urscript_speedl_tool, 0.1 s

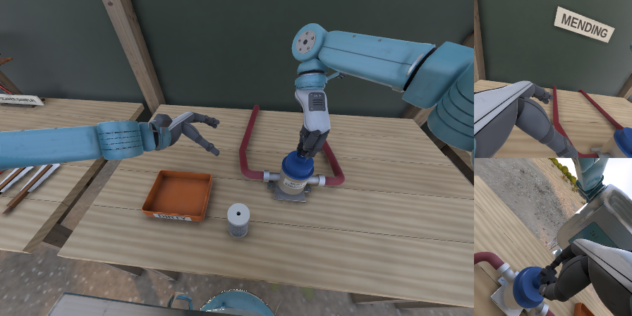R 176 323 316, 0 100 -1, 0 -1 -100, 22, tips 14 20 125, 16 71 126, 7 44 67. L -61 330 365, 82 57 7, 9 0 -100, 96, tips 15 12 123, 21 -106 124, 4 -106 125. Base. Camera 523, 0 76 65, 100 0 0

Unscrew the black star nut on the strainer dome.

speedl(in_tool([0.002, -0.004, 0.010, 0.08, -0.01, 1.95]), a=5) # right
rq_move(158) # right
set_thumb([0.011, -0.031, -0.010]) # right
set_index([0.004, 0.040, -0.010]) # right
set_middle([0.000, -0.010, 0.018]) # right
speedl(in_tool([0.000, 0.000, 0.000, 0.00, 0.00, 0.00]), a=5) # left
rq_move(0) # left
set_thumb([0.000, 0.000, 0.000]) # left
set_index([0.000, 0.000, 0.000]) # left
set_middle([0.000, 0.000, 0.000]) # left
set_base([0.000, 0.000, 0.00])
